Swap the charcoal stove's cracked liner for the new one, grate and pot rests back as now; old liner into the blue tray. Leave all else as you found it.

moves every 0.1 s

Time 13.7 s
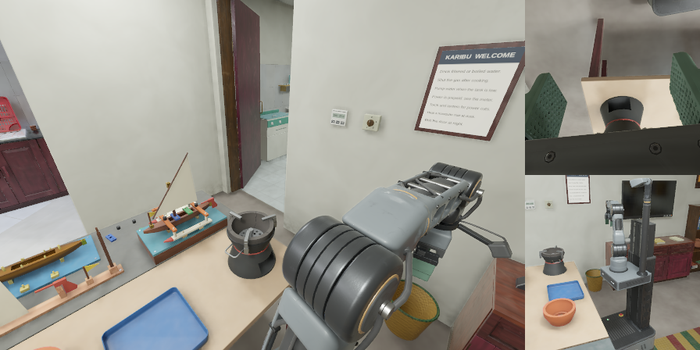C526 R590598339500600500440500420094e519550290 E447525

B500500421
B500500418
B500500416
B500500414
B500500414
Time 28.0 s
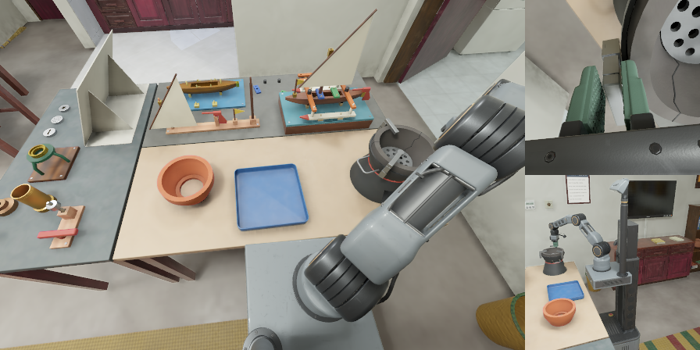C557 R643633356500600500403500526018e580559303 E495557

hold
hold
hold
hold
R499495499
R499486499
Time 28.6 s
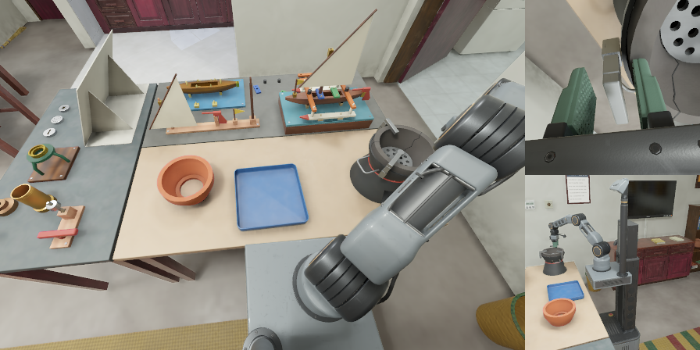C557 R643632356500600500403500526035e580559302 E495557

R491478497500503500500
R476474493500507500500
R460478489500512500500
R449489486500516500500
R444498485500517500500
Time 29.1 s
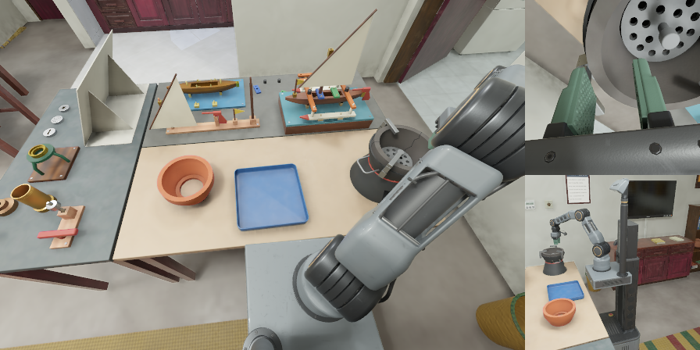C557 R626622351500600500410500544035e569548296 E495557

R442500484500518500500
R442500483500518500500
R442500484500518501500
R449507486500515501500
R463518490499511501500
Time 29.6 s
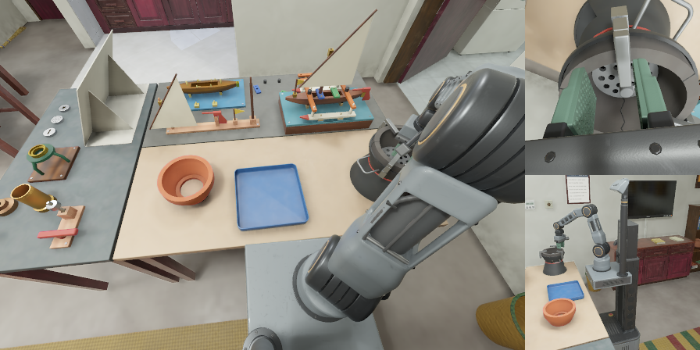C557 R601623344501600501425500566035e551537284 E495557

R479526494499507501500
R491525497
R497517499
R499508499
R499503500
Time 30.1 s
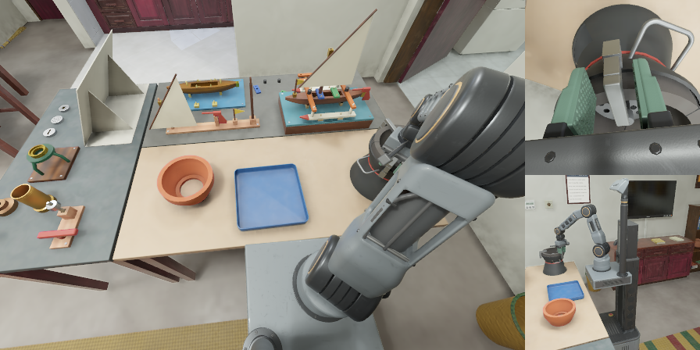C557 R595633343500600500429500571035e551538285 E495557

hold
hold
hold
R499500499500500499464
hold
hold
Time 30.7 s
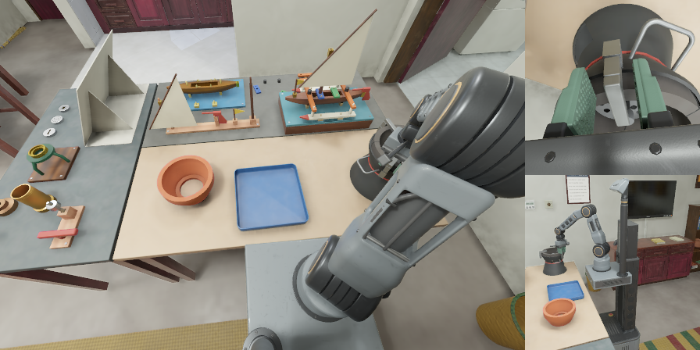C557 R595633343500600500429500571031e551538285 E495557

hold
hold
hold
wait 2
R499499500
R499492500
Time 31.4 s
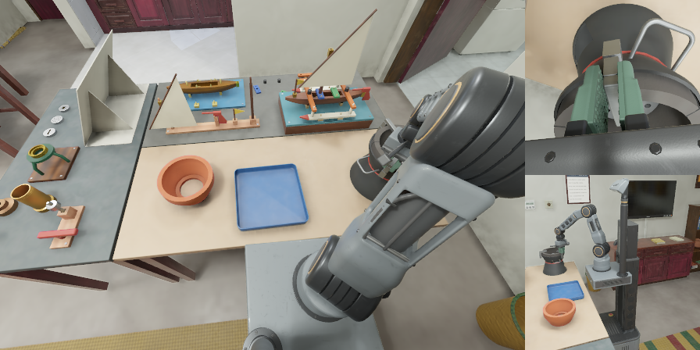C557 R595633343500600500429501571013e551538285 E495557

R499484500500501500500
R499480500501507500500
R498482499501517500500
R499488499500532500500
R499496499500545500500
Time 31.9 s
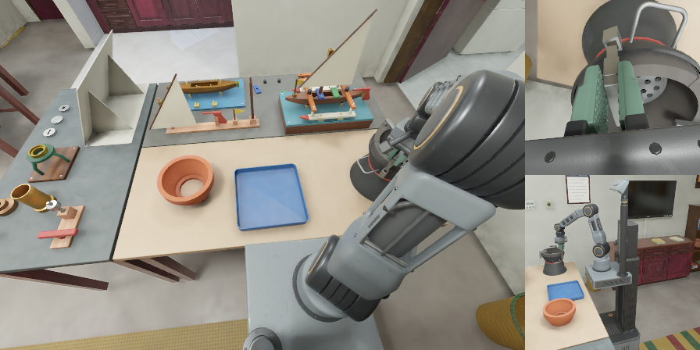C557 R595625343500600500449500586013e549536282 E495557

R499500500500553500500
R498500499500554500500
R499500499500553500500
R499500499501553500500
R499500499501547500500
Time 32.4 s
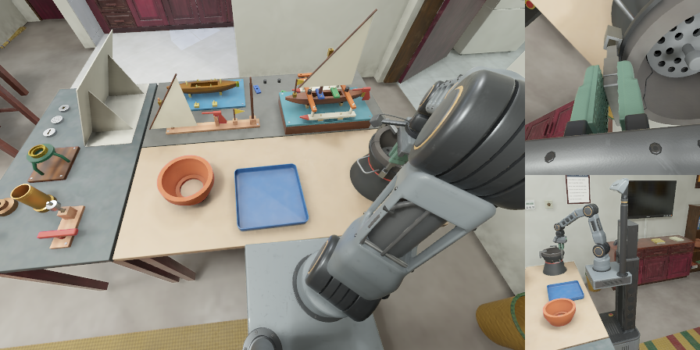C557 R595624342500600500540500592013e548536282 E495557

R499500499500539500500
R499500500500523500500
hold
hold
hold
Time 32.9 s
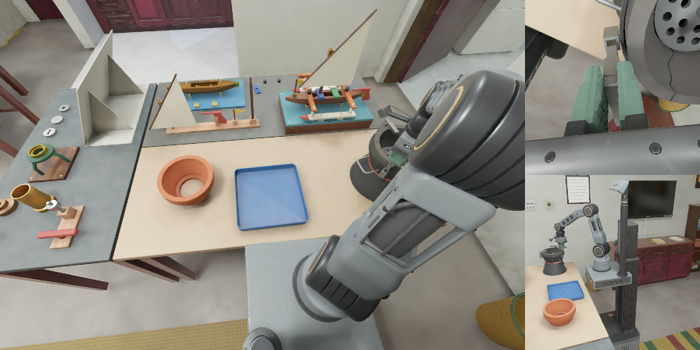C557 R595624342500600500570500571013e549536281 E495557

hold
R499500499500501500500
R499501500
hold
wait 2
R498504499
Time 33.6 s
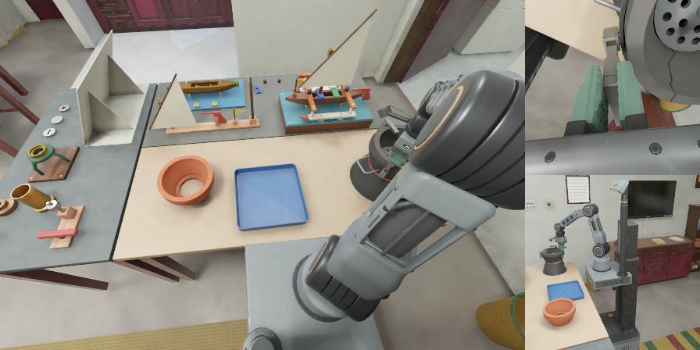C557 R595625342500600500571500571013e549536282 E495557

R498508498
R498512498
R499514499
R499516500
R498515500
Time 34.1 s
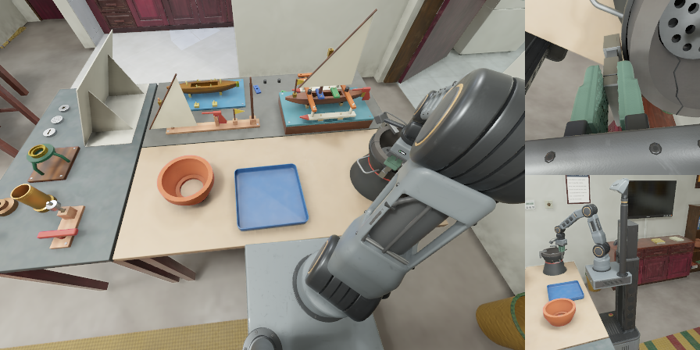C557 R595631342500600500571500571013e550537284 E495557

R498509500
hold
R499501499500500500500
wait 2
R499502499500500500523
hold
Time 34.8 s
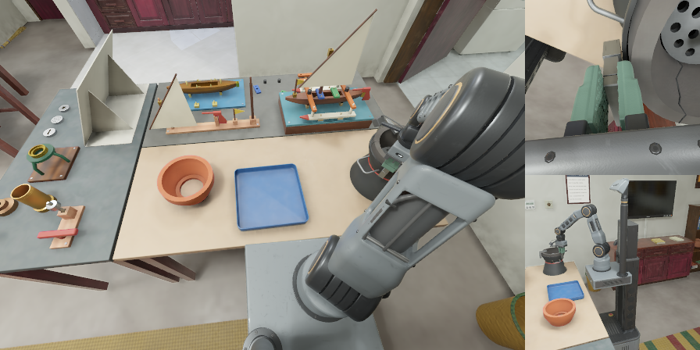C557 R595633342500600500571500571013e551538285 E495557

hold
hold
hold
hold
R499498500
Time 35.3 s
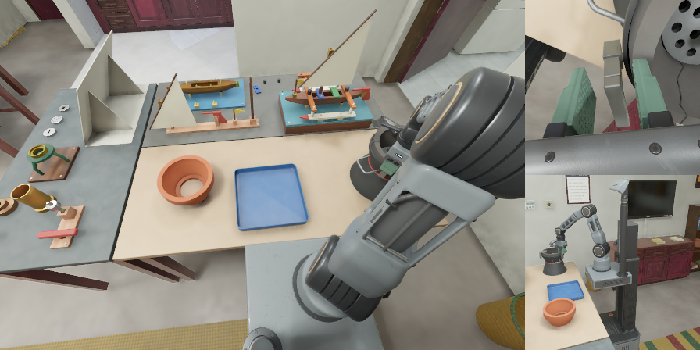C557 R595633342500600500571500571036e551538285 E495557

R499491500
R499482502
R502476515500504500500
R507475530500509500500
R511484544500514500500
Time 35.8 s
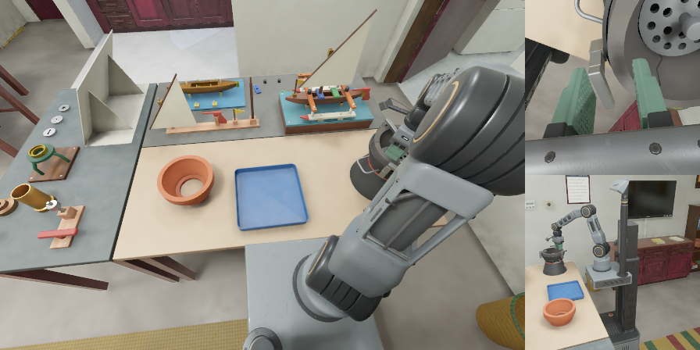C557 R597623351500600500577500564036e551538286 E495557

R512495552500517500500
R513501556500518500500
R513502557500518500500
R514502557500518500500
R513504554501517500500
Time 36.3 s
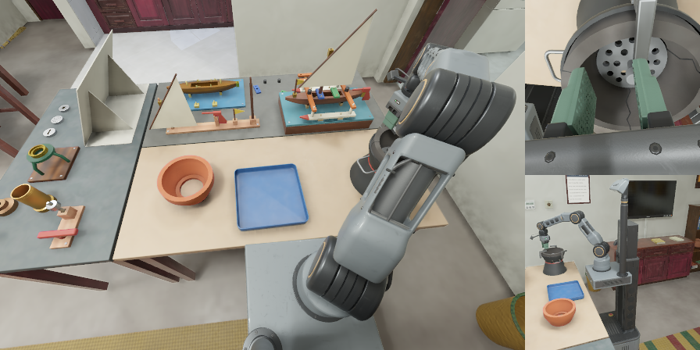C557 R605622380500600499593501537036e561551307 E495557

R510514542501513499500
R506523527501509499500
R502526513
R500522504
R499513499
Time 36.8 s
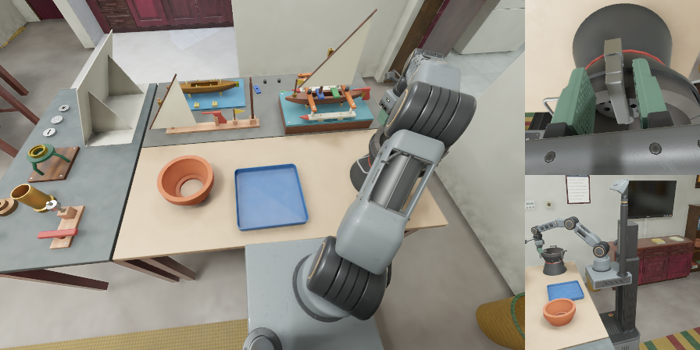C557 R608633390500600500596500526036e566563318 E495557

hold
hold
hold
R500500500500501500464
R501499500
hold
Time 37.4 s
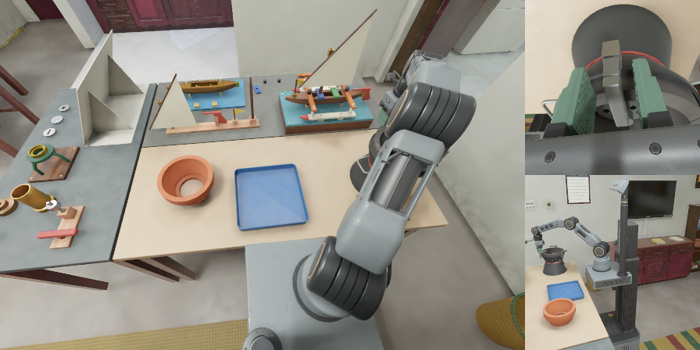C557 R608633390500600500597500526031e566563318 E495557

hold
hold
hold
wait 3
R499499499
R499493499
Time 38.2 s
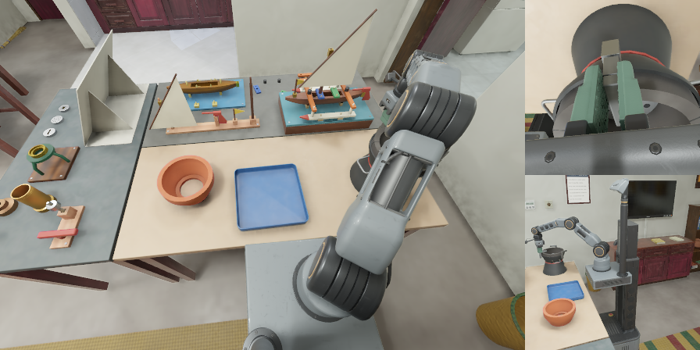C557 R608633390500600500597500526012e566563318 E495557

R499485499500499500500
R499480499500492500500
R499480500500483500500
R499488500500468500500
R499495500500454500500
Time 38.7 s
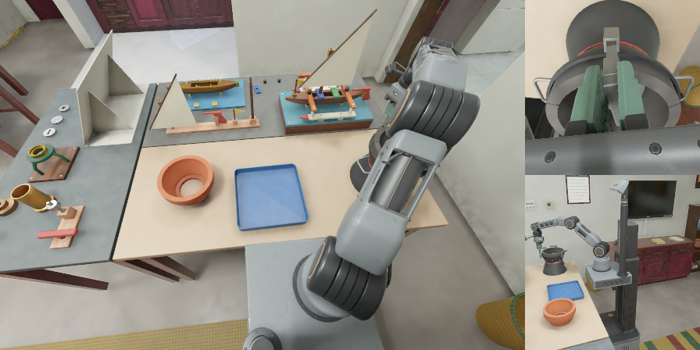C557 R608624390500600500587500549012e565561317 E495557

R499500500500447500500
R499500500500446500500
R499500500500446500500
R499500500500448500500
R499501499500453500500
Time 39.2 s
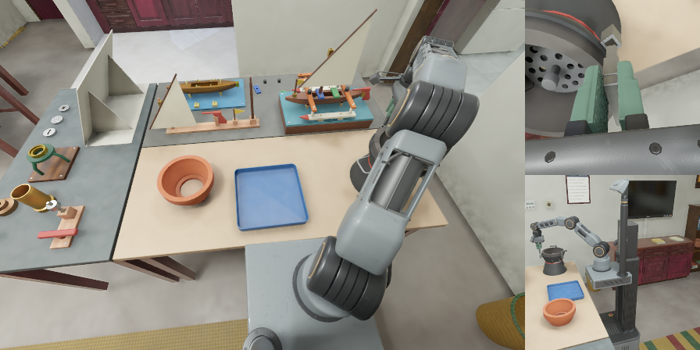C557 R608624390500600500520500598012e566562317 E495557

R499500499500461499500
R499500499500477499500
hold
hold
hold
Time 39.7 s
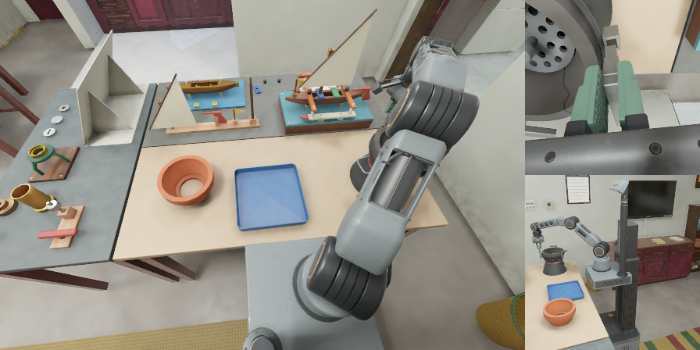C557 R608624390500600500474500597012e565562317 E495557

R499504499500500500500
R499508499
R499513499
R499515499
R499516499
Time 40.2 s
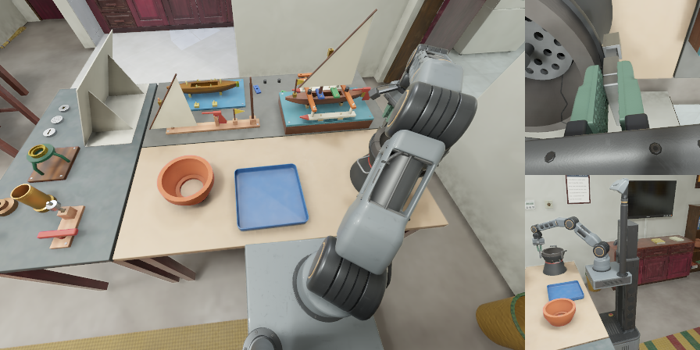C557 R608630390500600500474500597012e566563318 E495557

R499514499
R499508499
hold
R499501500
hold
R499501500500500500532
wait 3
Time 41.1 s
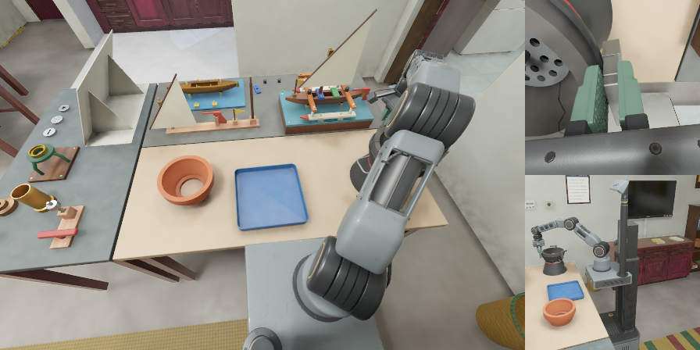C557 R608633390500600500474500597012e566563319 E495557

hold
hold
hold
hold
R499500499
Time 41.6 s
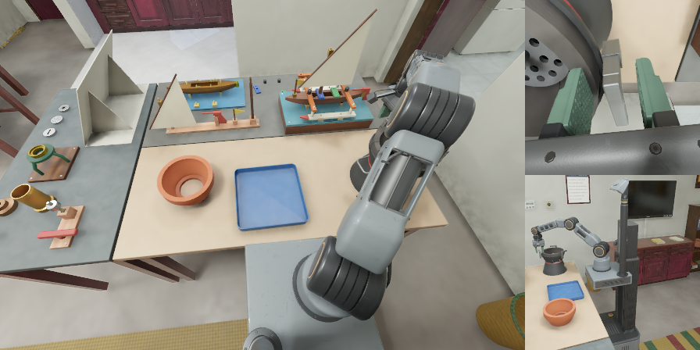C557 R608633390500600500474500597044e566564319 E495557

hold
R499499499
R499493499
R499486498
R501478489
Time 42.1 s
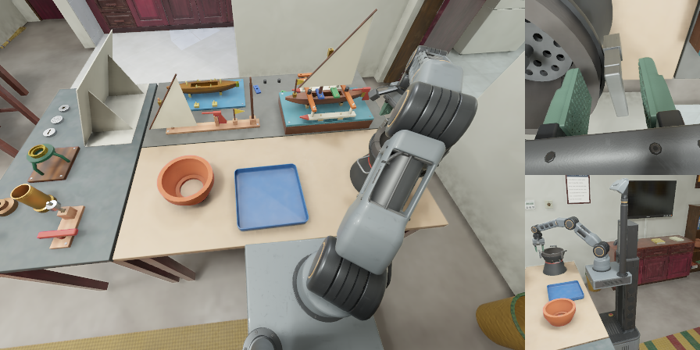C557 R609629390500600500474500597044e566563318 E495557

R504475478
R508483464
R510496455
R511507451
R510513456
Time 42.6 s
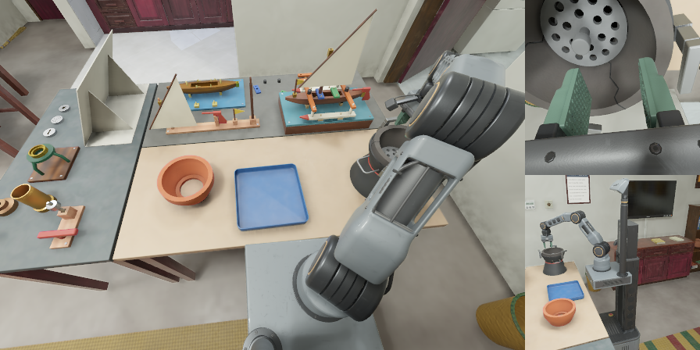C557 R613624372500600500474500597044e564551305 E495557

R507524468
R503533481
R500537492
R499536497
R499530499
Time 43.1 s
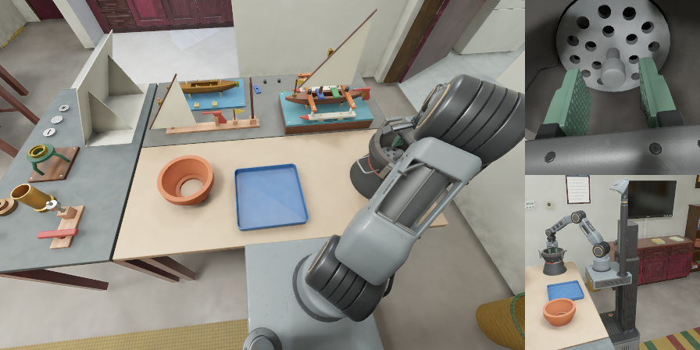C557 R615642362500600500474500597044e567551304 E495557

R499521500
R499510500
hold
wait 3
R499501499500501500460
R499501499500501500460
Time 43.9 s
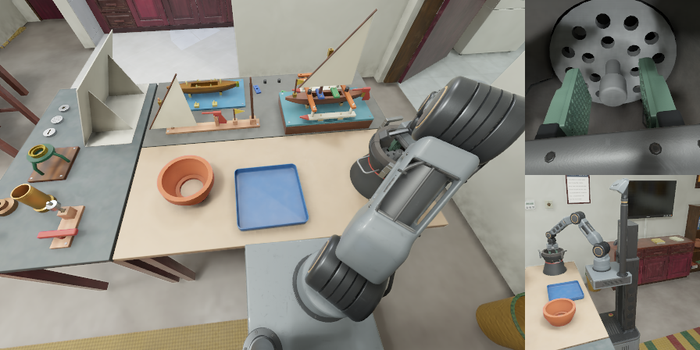C557 R615645363500600500475500597044e568553305 E495557

R499500500500500500460
R499500500
R499500500500500500460
hold
hold
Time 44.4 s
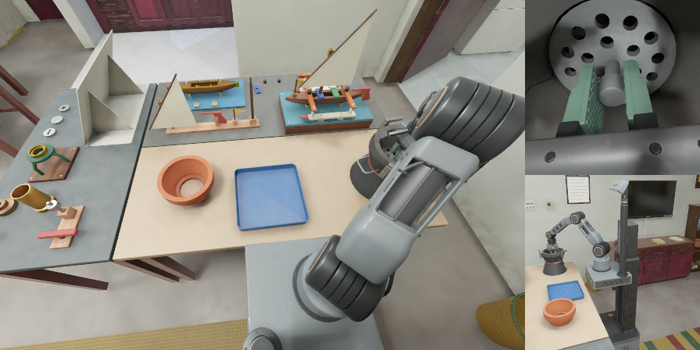C557 R615645363500600500475500597021e568553305 E495557

hold
R499496499
R499488499
R499472500
R499455500
R497442501501500499500
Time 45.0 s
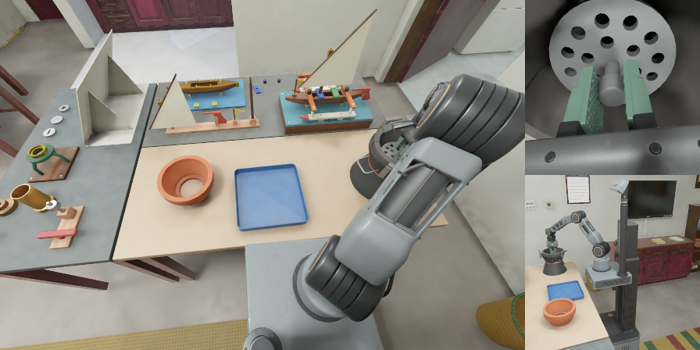C557 R615636362499600499475500597021e566550302 E495557

R494440502
R483448507
R468463514
R456477520
R450485523
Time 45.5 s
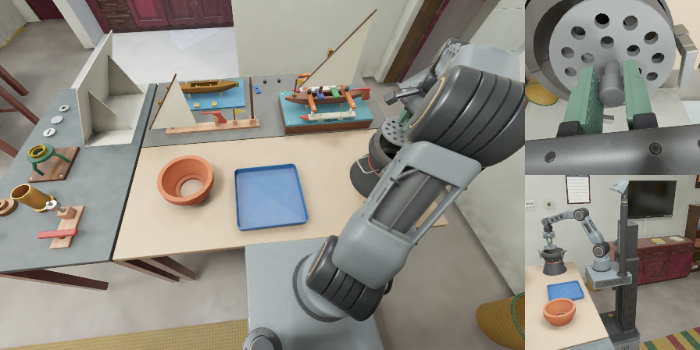C557 R604614368500600500475500597021e558545298 E495557

R448490522
R448492523
R448493523
R448494523
R449500522
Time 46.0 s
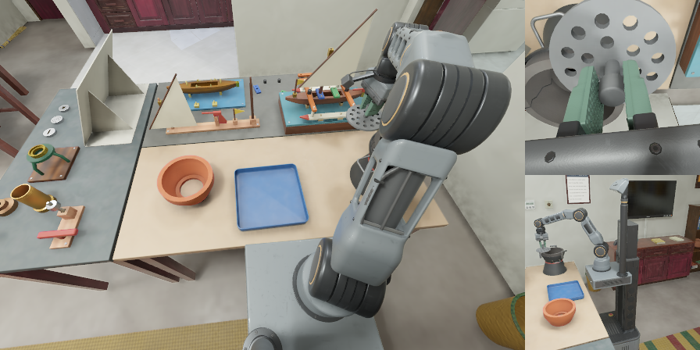C557 R578611380500600500475500597021e549544302 E495557

R452511520
R461525517
R473539511
R486548504
R497552498
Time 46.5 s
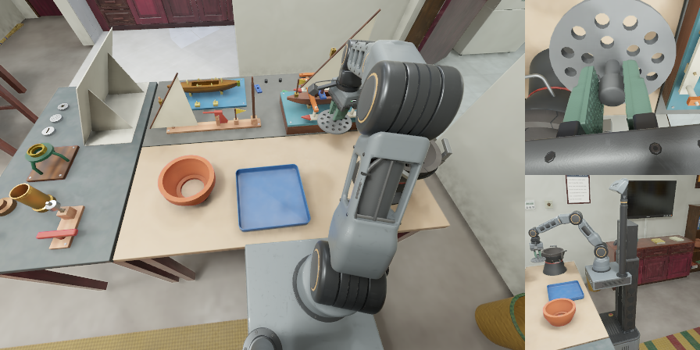C557 R562627388500600500475500597021e547548308 E495557

R499553497
R499554498
R500554498
R501554497
R501550497
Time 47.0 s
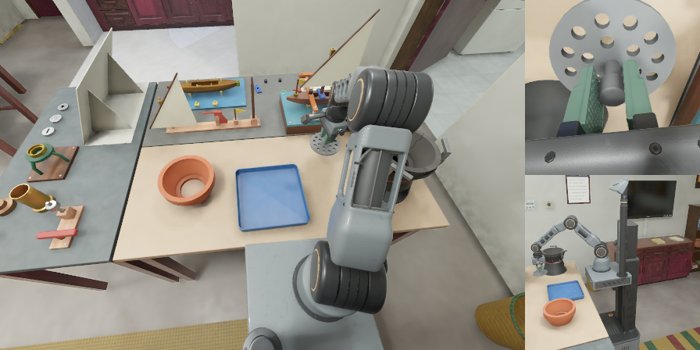C557 R561656388500600500475500597021e548557319 E495557

R501547497
R501537498
R500523498
R500513498
R500509498
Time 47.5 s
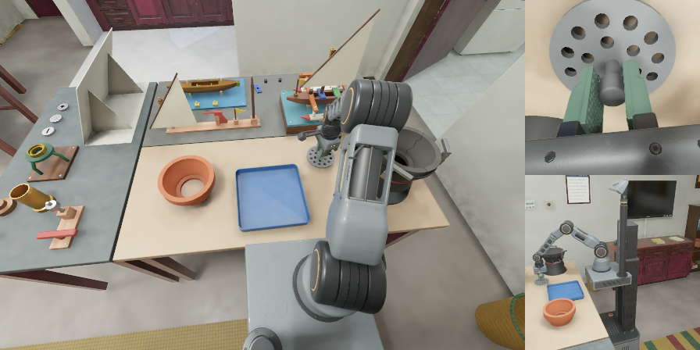C557 R561674388500600500475500597021e550566326 E495557

R500506499
hold
hold
R500502498500500500525
hold
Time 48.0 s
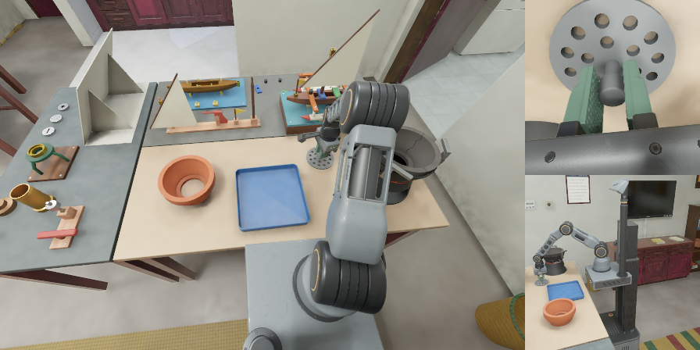C557 R561676388500600500475500597023e550567327 E495557

hold
hold
hold
R499500499
R499499499
R499492499
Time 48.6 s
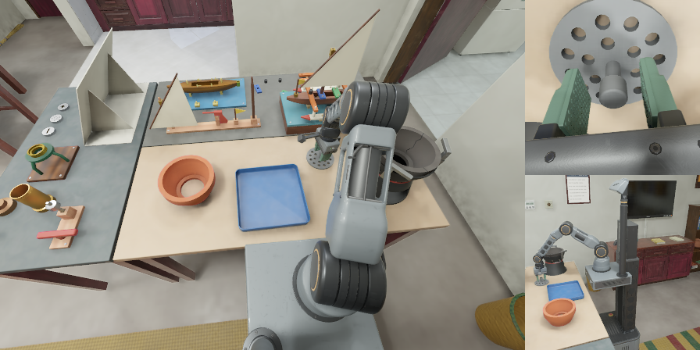C557 R561676388500600500475500597046e550567327 E495557

R500483499
R500467499
R500455499
R500447499
R500446499
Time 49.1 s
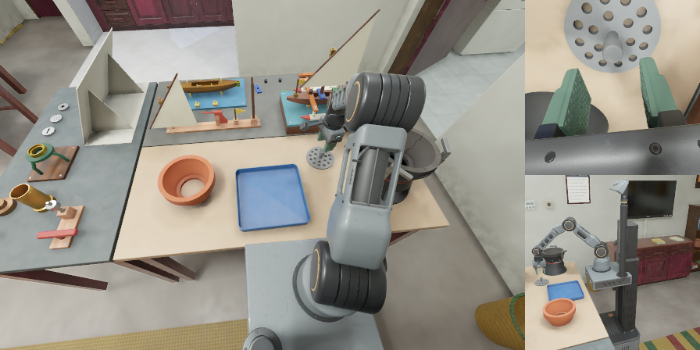C557 R561661388500600500475500597046e549558320 E495557

R500445499
R500445499
R502446498
R507447496
R516451492
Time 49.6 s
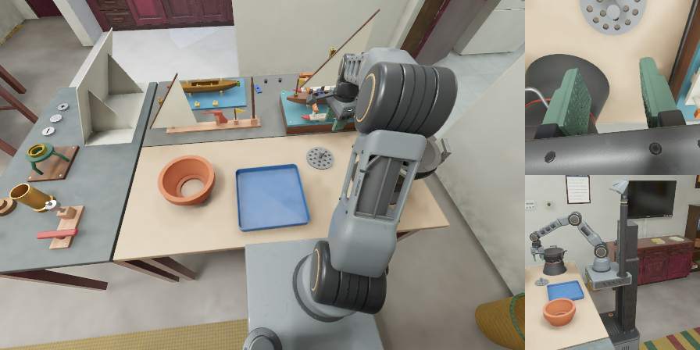C557 R562632387500600500475500597046e547548309 E495557

R525456487
R535468483500500501500
R543482479
R548495477499500501500
R549505476
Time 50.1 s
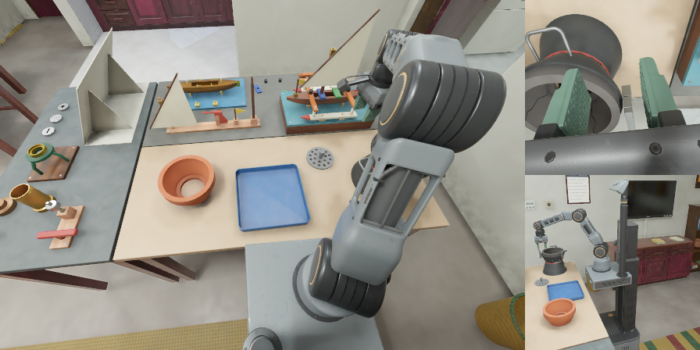C557 R581615378499600500475500597046e553544301 E495557

R549512476
R548516476500500501500
R545520477
R542525479
R536533482
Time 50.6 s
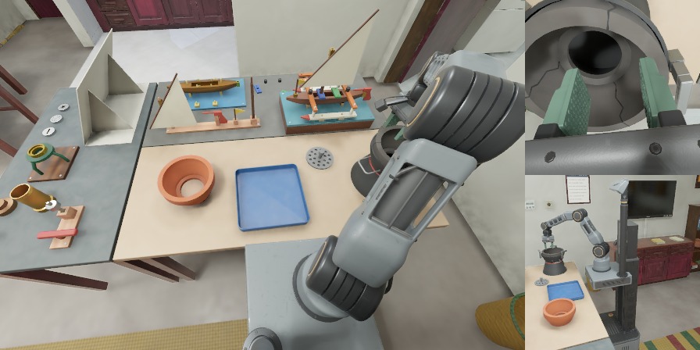C557 R605624367497600500475499597046e562547300 E495557

R529540485499500500500
R519547489
R511549493
R506543495
R503535497
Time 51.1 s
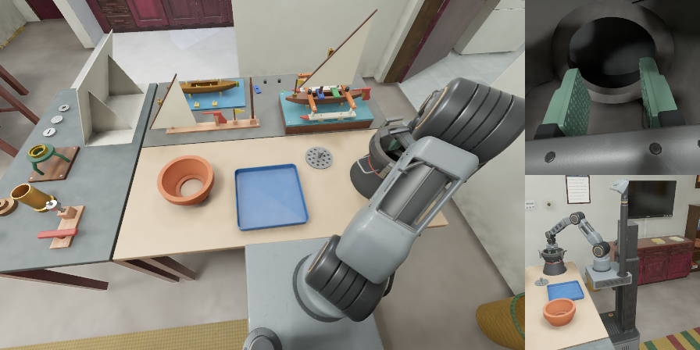C557 R615647363496600499475500597046e569554306 E495557

R500526499
R499518500
R499509500
hold
hold
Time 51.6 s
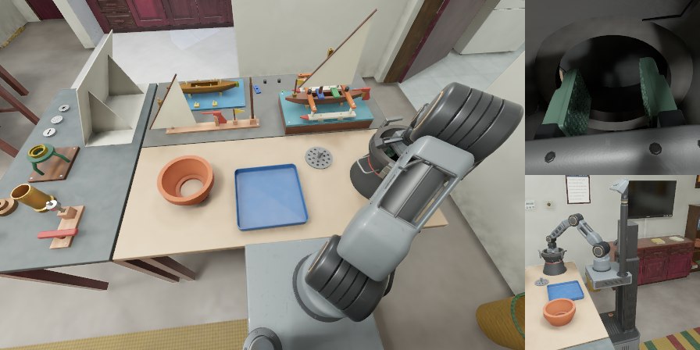C557 R615656363497600499475500597046e571558309 E495557

hold
R500500500500500500523
hold
hold
R499501499
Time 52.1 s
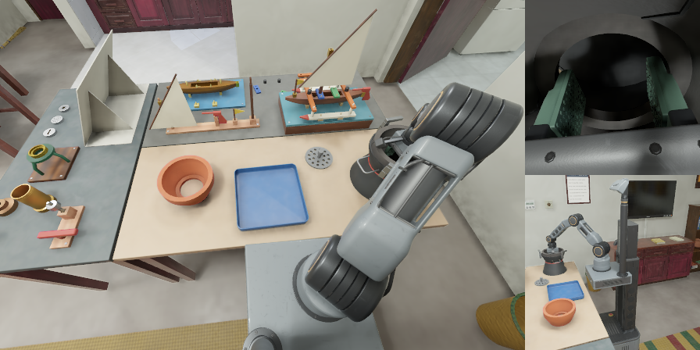C557 R615655363496600499475500597059e572558309 E495557

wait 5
R499500499
R499496499
R499491499
R499484499
R499477500
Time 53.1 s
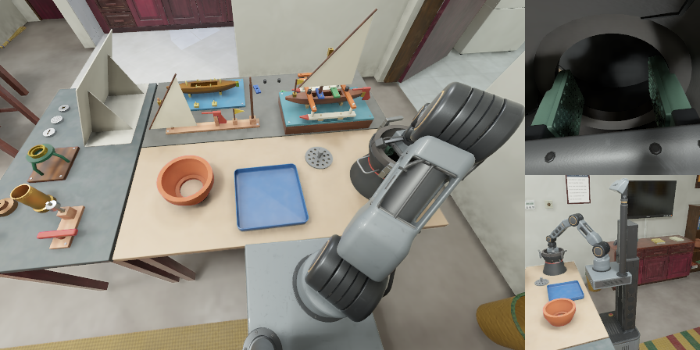C557 R615655362496600498475501597059e571557308 E495557

R500474501
R499478500
hold
R499490499
R499493499
hold
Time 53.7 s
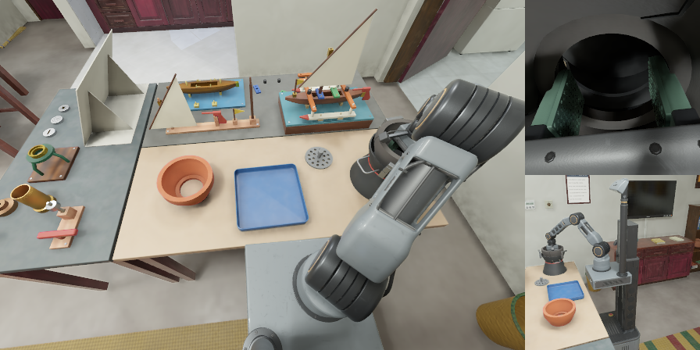C557 R615649362496600499475500597059e570555306 E495557

hold
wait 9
R499486499
R499477499
R499462499
R497450498
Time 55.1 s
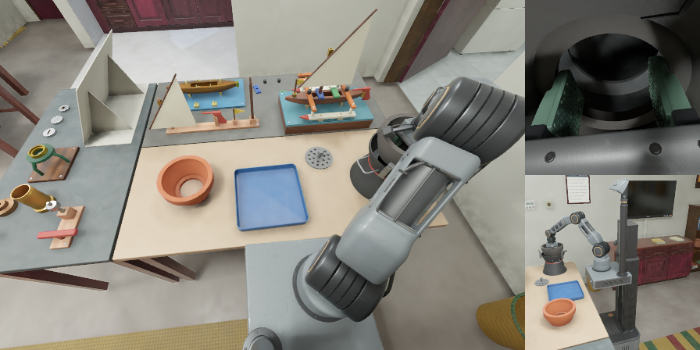C557 R615640362496600499475500597059e568553304 E495557

R493441498
R486439497
R472447495
R457460493
R446478491
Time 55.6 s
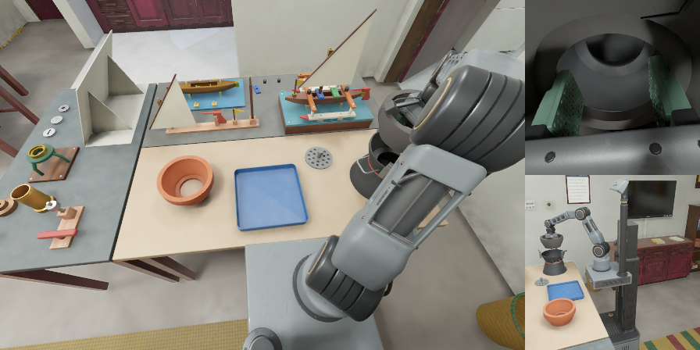C557 R602618360497600499475500597059e558543295 E495557

R441490490
R441498490
R440500490
R440501490
R440501490
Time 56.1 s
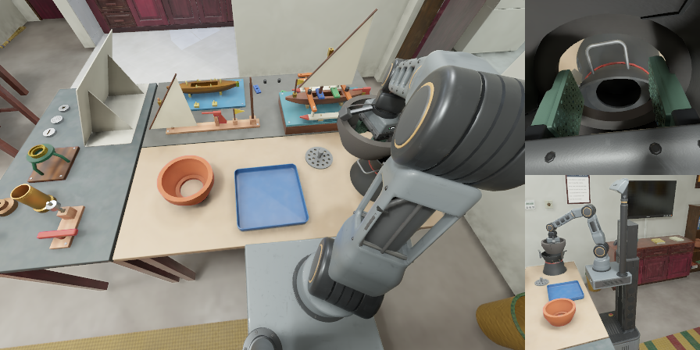C557 R573621356497600499475500597059e545537285 E495557

R441501489
R441502489
R441502489
R443501488501500501500
R444501487
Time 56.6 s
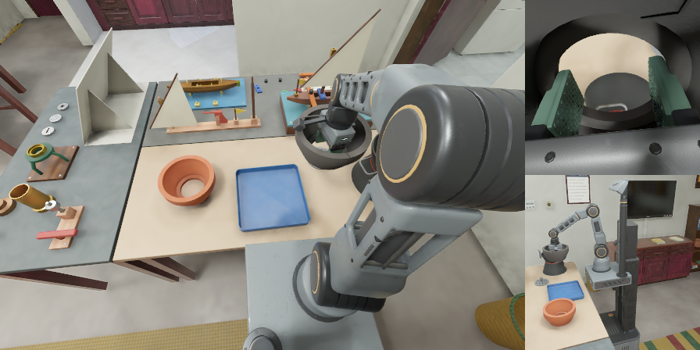C558 R545625351498600499475500597059e540534276 E495557

R445502487
R443506489
R446510491
R452517490
R458524491
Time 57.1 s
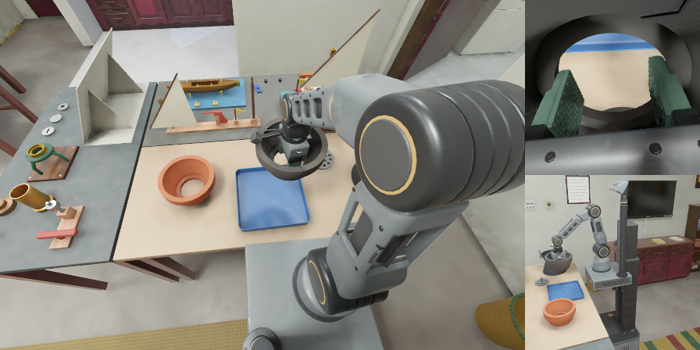C558 R518633346498600500475500597059e535535277 E495557

R466530493
R474534494
R483536495
R490537495
R495537497
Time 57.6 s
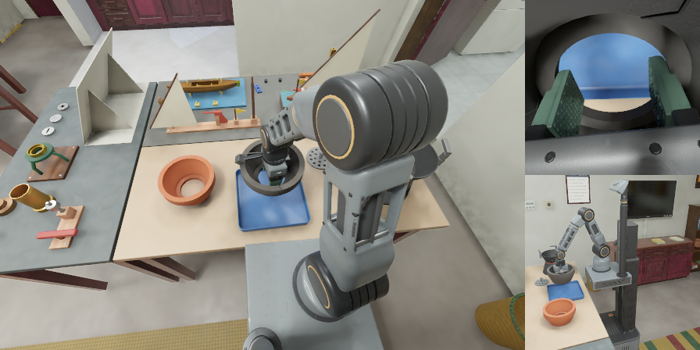C558 R507655345497600499475500597059e528539291 E495557

R498536498
R500536498
R501535497
R501532497
R501527497
